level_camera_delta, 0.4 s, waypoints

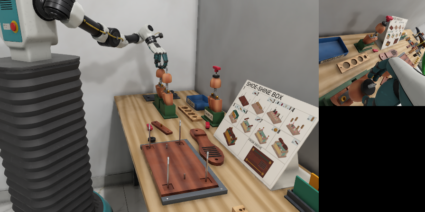R 4 277 1532, -1 100 0, 69 0 -73, 40, tips 14 20 124, 24 74 125, 6 75 125, -10 41 58, -22 41 53. Base. Camera 536, 0 33 94, 100 1 0

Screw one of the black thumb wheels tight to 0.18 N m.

R500500501501490499502t500499500i500501500m500500500r500500505l501498505 B500500500
